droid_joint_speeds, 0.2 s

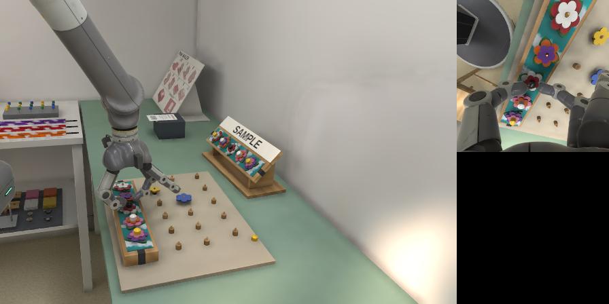R joints -23 16 5 132 -11 35 -15, 412 185 67, 3 2 -100, 82 57 4, 19, tips 0 -23 158, 30 122 159, 0 20 161, -30 122 159. Torso joints 707. Base. Camera 512 -727 585, 14 92 -38, 99 -13 7

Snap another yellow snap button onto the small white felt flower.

[0.00, 0.00, 0.00, 0.00, 0.00, 0.00, 0.00, 0.87, 0.000, 0.000, 0.000, 0.000, 0.008, -0.004, 0.000, 0.000, 0.000, 0.000, 0.007, -0.006, 0.000, 0.000, 0.000, 0.00]
